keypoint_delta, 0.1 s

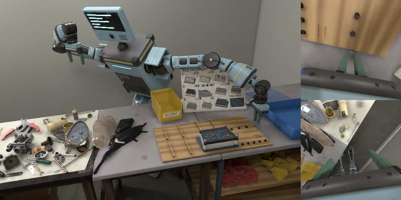R -504 417 1419, 0 100 0, -81 0 59, 110. L 568 751 1122, 0 100 0, -15 0 99, 20. Base. Camera 792, -3 46 89, 100 7 0

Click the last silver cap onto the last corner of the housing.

R500500500 L499505499502500502502500502
